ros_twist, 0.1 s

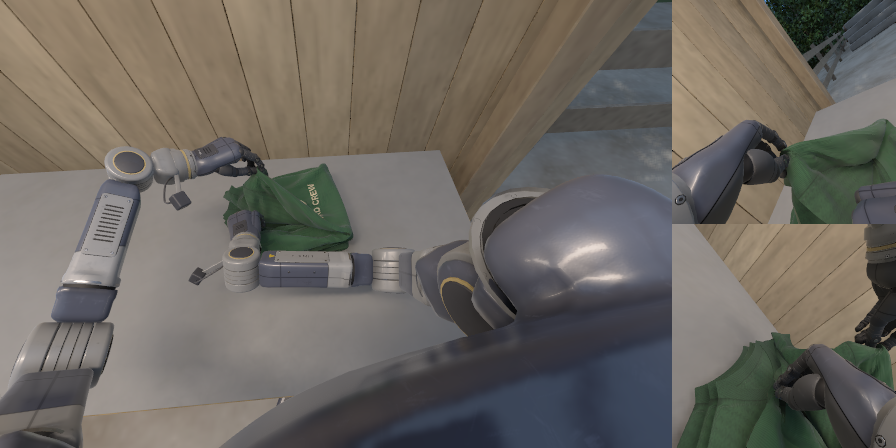R 508 14 88, 33 -17 -93, 94 -3 34, 0, tips 14 43 125, 21 49 125, 3 49 127, -13 47 122, -28 49 110. L 570 -58 230, 9 -49 -87, -15 85 -50, 0, tips 16 -56 120, 20 -67 126, 5 -39 120, -13 -51 121, -27 -53 109. Base. Head -28 58. Camera 95 -32 687, 46 -25 -85, -47 -88 0

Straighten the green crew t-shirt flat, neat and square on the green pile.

right_twist: {linear: {x: -0.016, y: 0.005, z: -0.013}, angular: {x: 0.00, y: 0.00, z: 0.00}}
right_gripper: {position: 0.000}
right_thumb: {thumb_x: 0.000, thumb_y: 0.000, thumb_z: 0.000}
right_index: {index_x: 0.000, index_y: 0.000, index_z: 0.000}
right_middle: {middle_x: 0.000, middle_y: 0.000, middle_z: 0.000}
right_ring: {ring_x: 0.000, ring_y: 0.000, ring_z: 0.000}
right_little: {little_x: 0.000, little_y: 0.000, little_z: 0.000}
left_twist: {linear: {x: 0.000, y: 0.000, z: 0.000}, angular: {x: 0.00, y: 0.00, z: 0.00}}
left_gripper: {position: 0.000}
left_thumb: {thumb_x: 0.000, thumb_y: 0.000, thumb_z: 0.000}
left_index: {index_x: 0.000, index_y: 0.000, index_z: 0.000}
left_middle: {middle_x: 0.000, middle_y: 0.000, middle_z: 0.000}
left_ring: {ring_x: 0.000, ring_y: 0.000, ring_z: 0.000}
left_little: {little_x: 0.000, little_y: 0.000, little_z: 0.000}
cmd_vel: {linear: {x: 0.000, y: 0.000}, angular: {z: 0.00}}
head: {pan: 0.00, tilt: 0.00}
